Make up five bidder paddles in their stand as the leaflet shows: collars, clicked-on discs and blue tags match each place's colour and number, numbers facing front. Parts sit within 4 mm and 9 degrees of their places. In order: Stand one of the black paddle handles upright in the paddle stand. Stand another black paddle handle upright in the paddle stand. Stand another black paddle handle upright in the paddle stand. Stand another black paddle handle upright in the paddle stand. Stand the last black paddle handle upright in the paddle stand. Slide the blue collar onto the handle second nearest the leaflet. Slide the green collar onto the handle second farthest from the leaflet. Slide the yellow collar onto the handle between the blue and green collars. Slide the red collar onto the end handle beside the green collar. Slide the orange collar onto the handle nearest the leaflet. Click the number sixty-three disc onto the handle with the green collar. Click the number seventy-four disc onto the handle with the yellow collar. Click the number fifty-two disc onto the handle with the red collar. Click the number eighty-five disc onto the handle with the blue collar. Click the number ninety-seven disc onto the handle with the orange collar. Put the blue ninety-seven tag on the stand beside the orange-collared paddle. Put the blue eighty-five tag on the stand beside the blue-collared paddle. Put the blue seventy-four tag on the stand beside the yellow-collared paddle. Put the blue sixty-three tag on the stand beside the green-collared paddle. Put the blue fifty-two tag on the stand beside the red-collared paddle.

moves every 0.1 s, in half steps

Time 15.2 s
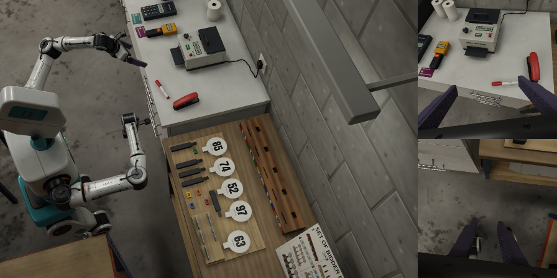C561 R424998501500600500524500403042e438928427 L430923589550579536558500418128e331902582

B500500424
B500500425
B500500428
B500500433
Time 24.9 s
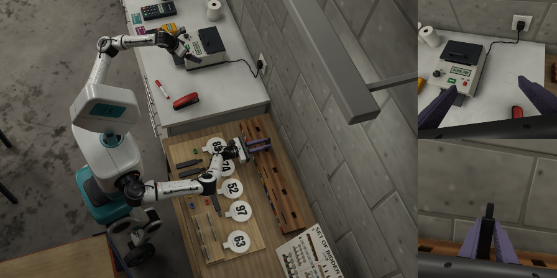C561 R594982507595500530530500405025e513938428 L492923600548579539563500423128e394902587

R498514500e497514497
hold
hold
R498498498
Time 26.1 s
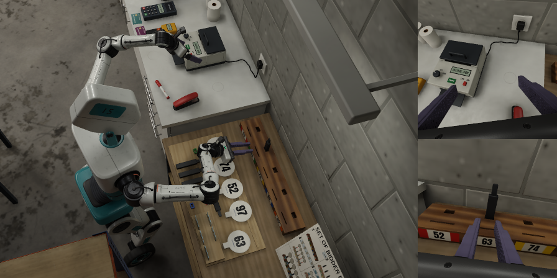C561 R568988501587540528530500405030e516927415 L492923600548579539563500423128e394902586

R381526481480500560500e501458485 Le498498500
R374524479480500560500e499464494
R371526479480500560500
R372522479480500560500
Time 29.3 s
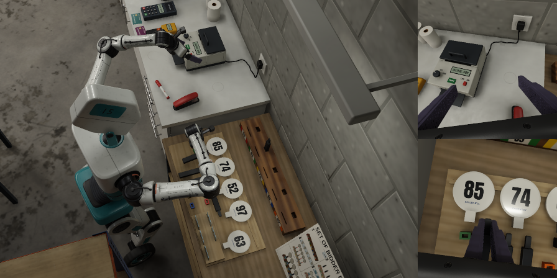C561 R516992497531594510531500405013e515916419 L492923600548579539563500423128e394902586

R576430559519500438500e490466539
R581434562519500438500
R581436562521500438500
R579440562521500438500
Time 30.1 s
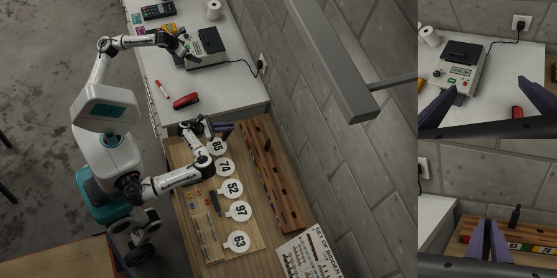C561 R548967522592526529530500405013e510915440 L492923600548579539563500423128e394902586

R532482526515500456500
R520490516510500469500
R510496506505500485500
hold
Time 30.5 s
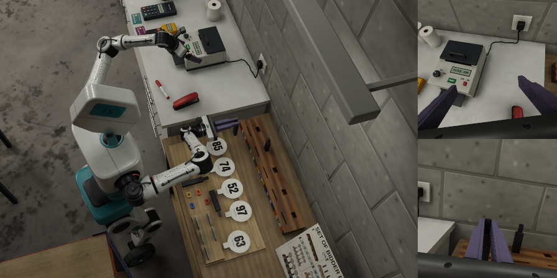C561 R553964527595501530530500405013e507921447 L492923600548579539563500423128e394902586

hold
R500502500
Re497492505
hold
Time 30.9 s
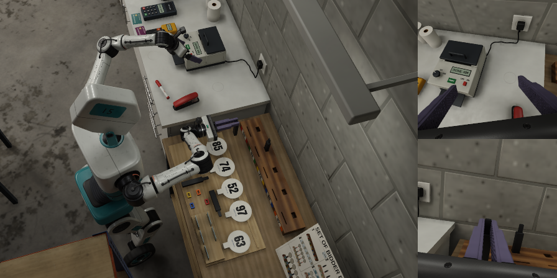C561 R553964527595500530530500405013e507921447 L492923600548579539563500423128e394902586

hold
R522500505
R546502514
R568504522498500502500
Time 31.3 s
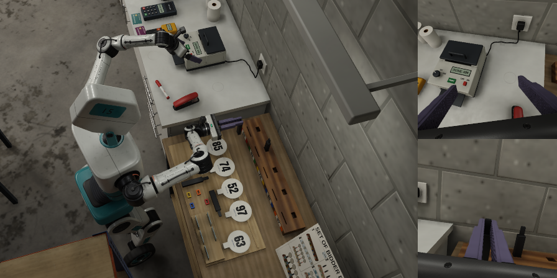C561 R560965529595500530530500405013e507921448 L492923600548579539563500423128e394902586

R582504527499498504500
R588502530499498504500e502526498 Le498500500
R586502528e497532505
R575504522498498502500
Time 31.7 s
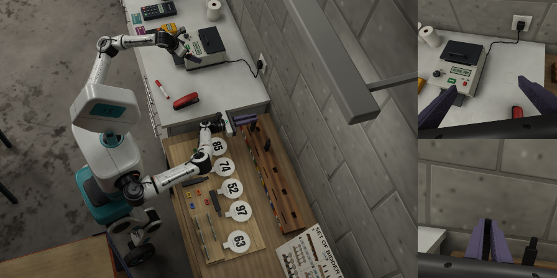C561 R579965534595503530530500405013e506926449 L492923600548579539563500423128e393902587

R555506519498498502500
R531512512
R511520506
R502526502
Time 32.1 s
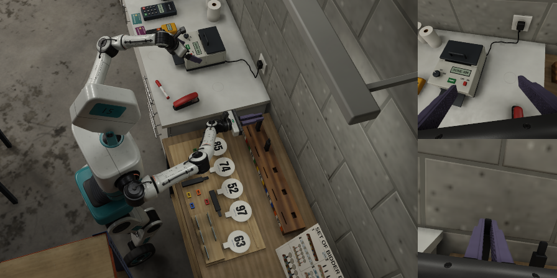C561 R585968537595504530530500405013e505930451 L492923600548579539563500423128e393902587

R500524500
R500524500
R500524500
hold
hold
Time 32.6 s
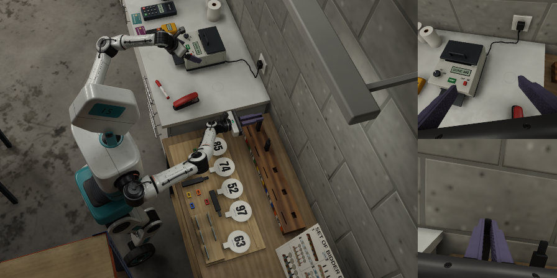C561 R585968537595502530530500405013e504932452 L492923600548578539563500423128e393902587

R500508500
R498492498
R480482494
R460478486
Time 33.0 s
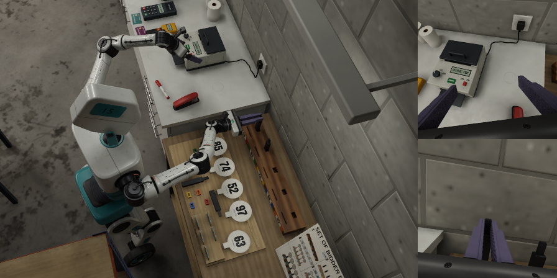C561 R583967536595504531531500405013e506929450 L493923600548579539563500423128e393902587

R443486482502500498500
R436496479e508480488
R434498478502502498500
R434498478501502496500
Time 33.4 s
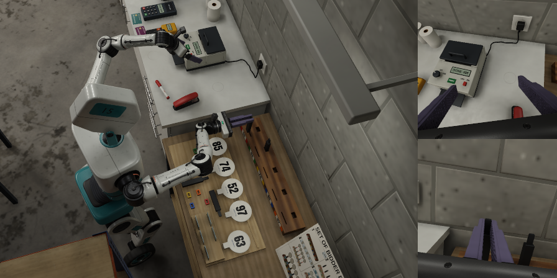C561 R571965532595503531531500405013e508925446 L492923600548579539563500423128e393901587

R434498478
R436498477
R447496481502502498500
R460496486
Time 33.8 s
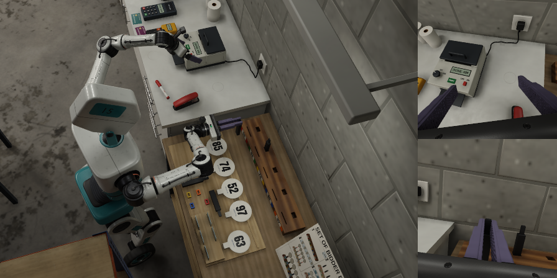C561 R556964527595501530530500405013e508924445 L492923600548579539563500423128e393901587

R478500495
R494500499500500498500
hold
hold
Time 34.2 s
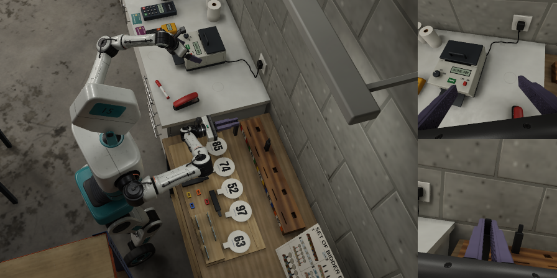C561 R553964526595500530530500405013e508924445 L492923600548579539563500423128e393901587

R520500506
R542502513500500502500
R564502519e499496504
R575502524499498504500
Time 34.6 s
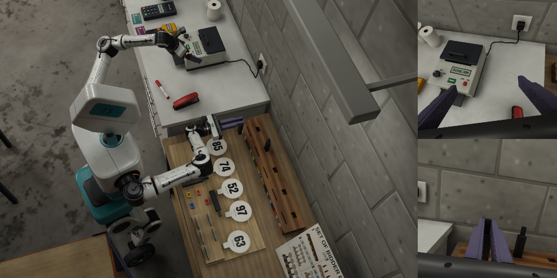C561 R562965529595500530530500405013e508925446 L492923600548579539563500423128e393902587

R582500529
R584502527499498504500
R575504524
R564504521498498502500
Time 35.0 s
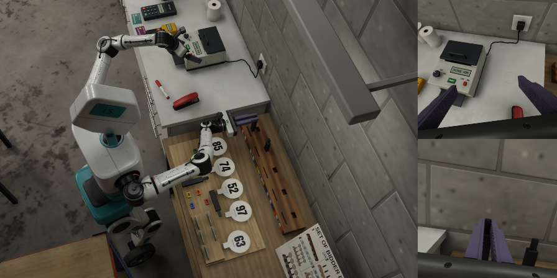C561 R579965535595503530530500405013e506927448 L492923600548579539563500423128e393902586

R542510515
R520514508
R507520503500500502500
R500520502
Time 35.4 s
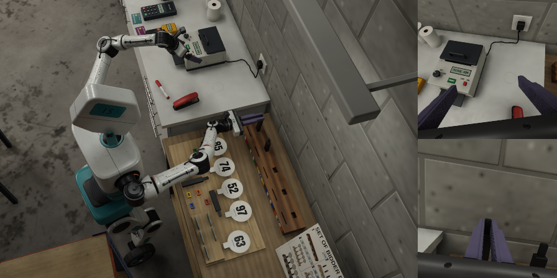C561 R586968537595504531531500405013e505931451 L492923600548579539563500423128e393902586

hold
R498508500
hold
hold
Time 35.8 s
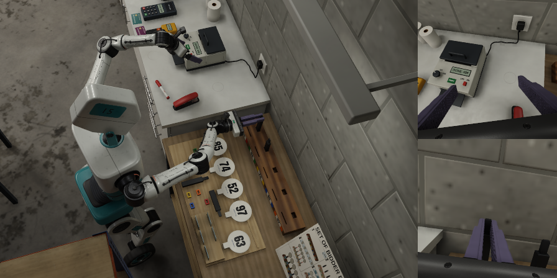C561 R586969537595503531531500405013e504932452 L492923600548579539563500423128e393902586

R498508500
R498512500
R498510500
hold
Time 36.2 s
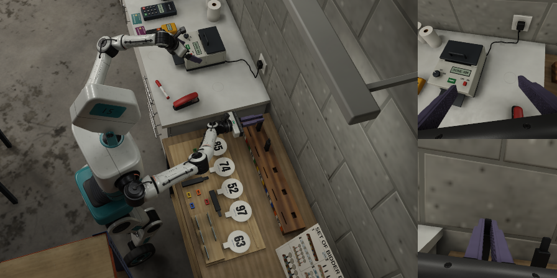C561 R586971537595503531531500405013e504934452 L492923600548579539563500423128e393902586

hold
hold
R498512500
R498522500
R498524500
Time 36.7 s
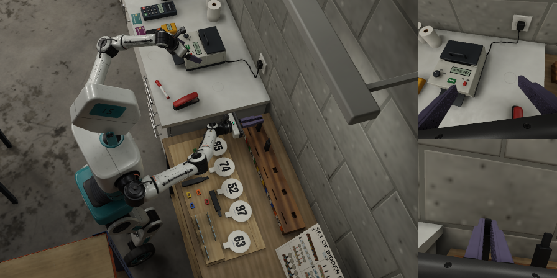C561 R586973537595503531531500405013e503935453 L492923600548579539563500423128e393902586

R498520500498500502517
hold
R498506498
hold
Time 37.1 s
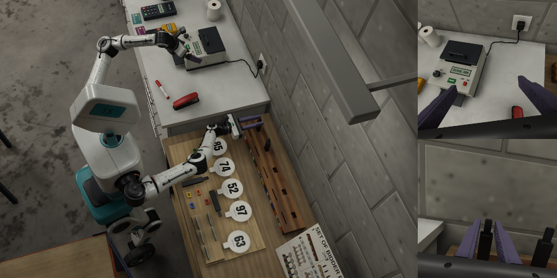C561 R585976537595504531531500405030e502937453 L492923600548579539563500423128e393902586

hold
hold
R498498500
R480496494
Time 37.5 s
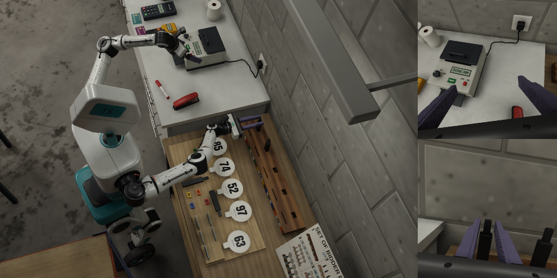C561 R585976537595504531531500405030e503937453 L492923600548579539563500423128e393902586

R460496484498500502512e517476482
R443502474497500513500e524460470
R434510461491500526500e531450454
R425522447487500542500e534440439
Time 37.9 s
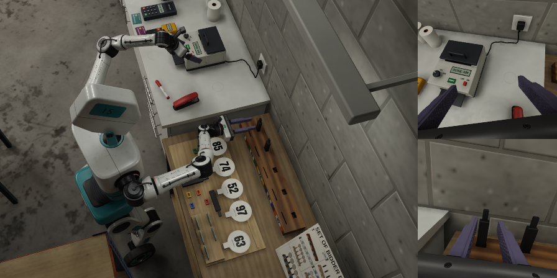C561 R571977530593519531531500405042e508929446 L492923600548579539563500423128e393902586

R417532432483502553500
R407534422480502558500
R398538418480500558500
R393538415481500555500e514468433
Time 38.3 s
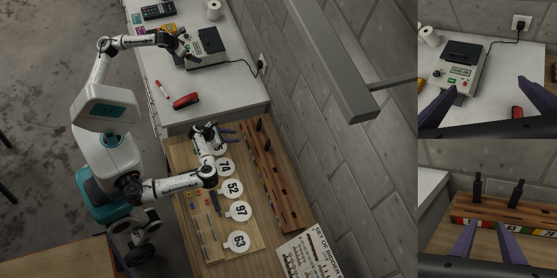C561 R551985513577559525531500405042e514918430 L492923600548579539563500423128e393902586

R393538413481500553500e510472434
R390534412481502553500e507482439
R388534412481502553500e505488439
R388534412481500555500e503496440
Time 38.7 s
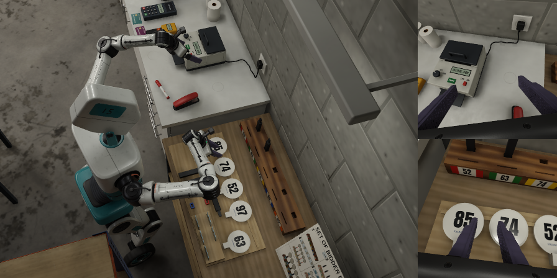C561 R527992494549586516532500405042e515914416 L492923600548579539563500423128e393902586

R391530413480500558500e502502442
R399526422480502560500e500510453
R412522433481502555500e500514461
R434516453485500544500e499510478
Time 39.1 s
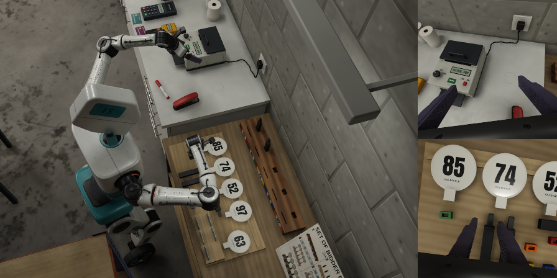C561 R507997479511599504531500405042e515915405 L492923600548579539563500423128e393902586

R459510470488500531500e500508490
R478504484494502518500e500506492
Re500504498
hold
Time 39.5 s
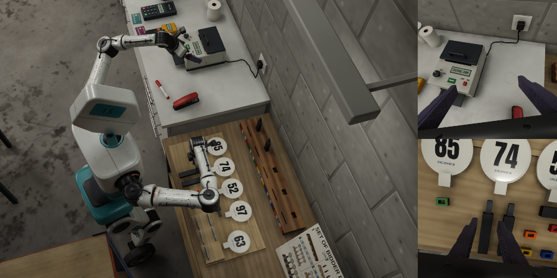C561 R502998476500600500531500405042e515916403 L492923600548579539563500423128e393902586

hold
R502514500
R502530500
R500536500
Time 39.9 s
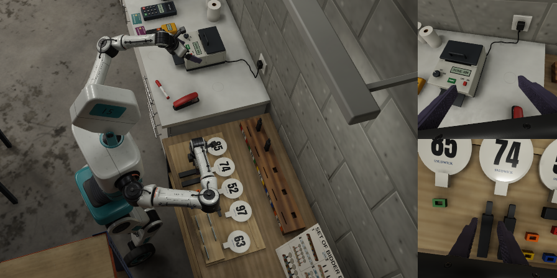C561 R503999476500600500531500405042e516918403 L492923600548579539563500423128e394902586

R500536500
R500532500
R500526500500500500460
R500514500500500500460
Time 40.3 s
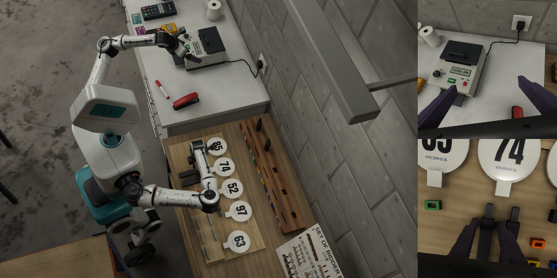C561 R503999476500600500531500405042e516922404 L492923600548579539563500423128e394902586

R500506500500500500460
hold
R500500500500500500471
hold
R500496500
